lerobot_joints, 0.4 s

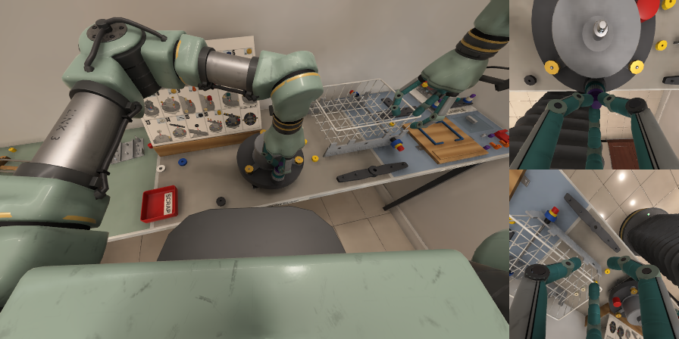R joints 113 69 -96 99 -126 130 49, 440 -433 250, 0 1 -100, -44 90 1, 45, tips 0 -31 146, 27 15 147, -26 15 146. L joints 99 2 -92 109 -116 102 26, 361 -86 159, 2 -3 -100, 65 -76 4, 9, tips 0 15 146, 8 -5 145, -12 -6 146. Torso joints 395. Base. Camera 95 -6 555, 53 -2 -85, -4 -100 0
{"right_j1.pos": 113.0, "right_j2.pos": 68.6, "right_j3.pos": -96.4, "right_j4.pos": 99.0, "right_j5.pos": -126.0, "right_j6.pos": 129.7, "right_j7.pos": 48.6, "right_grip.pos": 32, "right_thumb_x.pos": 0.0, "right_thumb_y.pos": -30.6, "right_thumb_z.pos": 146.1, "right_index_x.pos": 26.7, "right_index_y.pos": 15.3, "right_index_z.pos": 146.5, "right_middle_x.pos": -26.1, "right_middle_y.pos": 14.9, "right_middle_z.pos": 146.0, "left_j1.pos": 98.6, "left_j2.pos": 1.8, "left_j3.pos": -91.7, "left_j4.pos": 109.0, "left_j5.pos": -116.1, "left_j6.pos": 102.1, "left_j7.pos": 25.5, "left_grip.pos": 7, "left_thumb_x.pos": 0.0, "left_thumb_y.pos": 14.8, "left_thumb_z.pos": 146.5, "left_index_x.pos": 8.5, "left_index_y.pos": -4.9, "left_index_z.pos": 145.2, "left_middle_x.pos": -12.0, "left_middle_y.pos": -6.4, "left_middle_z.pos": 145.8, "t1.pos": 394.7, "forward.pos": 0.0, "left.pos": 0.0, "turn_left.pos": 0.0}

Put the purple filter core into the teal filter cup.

{"right_j1.pos": 113.0, "right_j2.pos": 68.6, "right_j3.pos": -96.4, "right_j4.pos": 99.0, "right_j5.pos": -126.0, "right_j6.pos": 129.7, "right_j7.pos": 48.5, "right_grip.pos": 32, "right_thumb_x.pos": 0.0, "right_thumb_y.pos": -30.7, "right_thumb_z.pos": 146.1, "right_index_x.pos": 26.2, "right_index_y.pos": 15.6, "right_index_z.pos": 146.6, "right_middle_x.pos": -26.1, "right_middle_y.pos": 15.1, "right_middle_z.pos": 146.0, "left_j1.pos": 96.2, "left_j2.pos": 1.6, "left_j3.pos": -93.7, "left_j4.pos": 109.3, "left_j5.pos": -118.4, "left_j6.pos": 100.4, "left_j7.pos": 26.7, "left_grip.pos": 0, "left_thumb_x.pos": -1.0, "left_thumb_y.pos": 0.8, "left_thumb_z.pos": 138.5, "left_index_x.pos": 3.5, "left_index_y.pos": -1.9, "left_index_z.pos": 142.2, "left_middle_x.pos": 1.0, "left_middle_y.pos": 7.6, "left_middle_z.pos": 134.8, "t1.pos": 394.6, "forward.pos": 0.0, "left.pos": 0.0, "turn_left.pos": 0.0}
